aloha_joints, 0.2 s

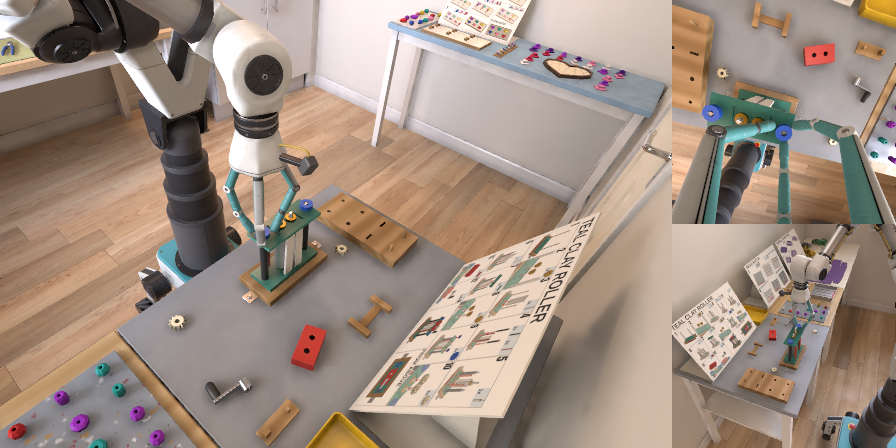R joints 146 30 -140 129 119 -53 173, 471 -141 155, 0 0 -100, -24 -97 0, 30, tips 0 -22 199, 18 11 200, -18 11 199. Torso joints 307. Base. Camera 835 -450 637, -41 60 -69, 76 64 10
[2.543, 0.528, -2.448, 2.248, 2.074, -0.928, 3.017, 0.17, 0.000, -0.022, 0.199, 0.018, 0.011, 0.200, -0.018, 0.011, 0.199, 0.307, 0.000, 0.000, 0.000]

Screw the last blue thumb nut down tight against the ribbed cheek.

[2.534, 0.547, -2.425, 2.245, 2.068, -0.956, 2.908, 0.17, 0.000, -0.021, 0.200, 0.019, 0.011, 0.200, -0.018, 0.011, 0.199, 0.307, 0.000, 0.000, 0.000]
